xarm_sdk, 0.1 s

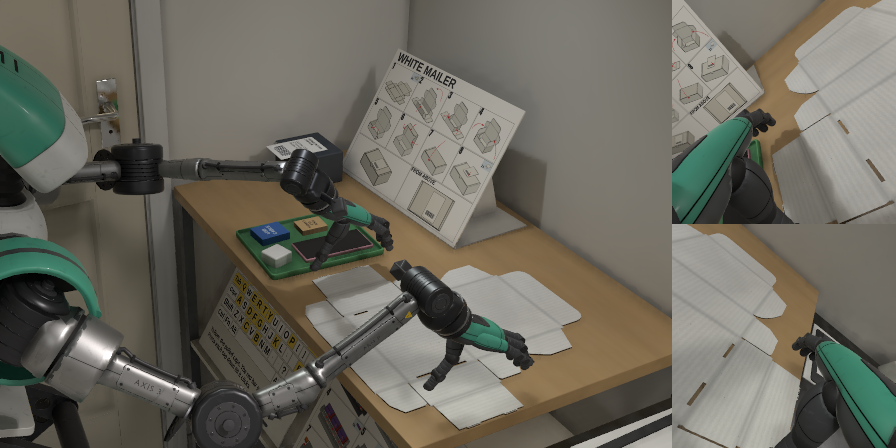R 715 -310 869, 2 1 -100, 100 6 2, 96, tips 15 -31 112, 21 124 112, 4 125 113, -13 126 109, -29 121 89. L 681 65 878, -1 0 -100, -99 -14 1, 96, tips 15 32 111, 21 -124 112, 4 -125 112, -13 -126 109, -29 -119 90. Base. Camera -12 -1390 1834, 36 80 -48, 92 -40 2
right.set_servo_cartesian([715.3, -309.6, 869.4, 179.1, -0.6, 93.7])
right.set_gripper_position(850)
right.move_thumb(15.0, -31.0, 111.8)
right.move_index(21.2, 123.9, 111.9)
right.move_middle(3.8, 124.8, 112.8)
right.move_ring(-12.6, 125.7, 108.9)
right.move_little(-29.2, 120.7, 88.6)
left.set_servo_cartesian([681.2, 65.4, 878.5, 179.6, -0.1, -82.2])
left.set_gripper_position(850)
left.move_thumb(15.3, 31.7, 111.2)
left.move_index(21.0, -124.5, 111.5)
left.move_middle(3.9, -125.1, 112.4)
left.move_ring(-12.7, -125.6, 108.6)
left.move_little(-28.7, -118.9, 90.5)
base.move(0.0, 0.0, 0.0)

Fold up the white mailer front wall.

right.set_servo_cartesian([714.9, -308.1, 855.6, 179.5, -0.2, 93.2])
right.move_thumb(14.9, -31.9, 111.7)
right.move_index(21.2, 124.0, 111.8)
right.move_middle(3.9, 124.7, 112.9)
right.move_ring(-12.7, 125.5, 109.0)
left.set_servo_cartesian([681.4, 64.2, 863.9, 179.6, -0.1, -82.2])
left.move_thumb(15.5, 31.9, 111.1)
left.move_index(21.0, -124.7, 112.0)
left.move_middle(3.9, -125.1, 112.3)
left.move_ring(-12.7, -125.6, 108.3)
left.move_little(-29.1, -120.8, 88.1)
base.move(-0.2, 0.0, 0.0)
